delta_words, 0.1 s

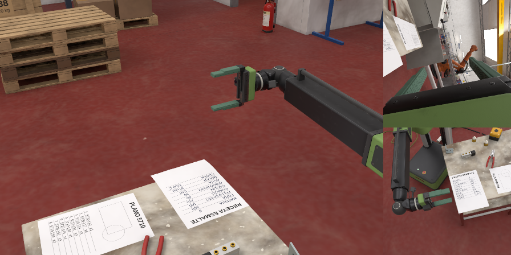R 62 544 1172, -90 0 -44, 0 -100 0, 110. Camera 1611, -2 50 87, 100 3 0

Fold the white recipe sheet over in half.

R down 14 tipaway 0
